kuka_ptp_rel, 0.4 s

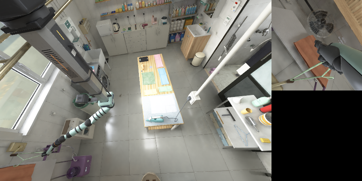R joints -34 75 33 -4 -18 -108, 772 509 1235, 98 4 21, 1 97 -26, 0, tips 57 99 78, 23 55 73, 5 53 77, -12 52 75, -29 49 70. Torso joints 186. Base. Camera -490 548 2382, 9 -53 -84, -99 6 -14

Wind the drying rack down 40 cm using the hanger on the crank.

PTP_REL {A1 -0.52, A2 0.06, A3 0.95, A4 1.55, A5 -0.31, A6 1.52}
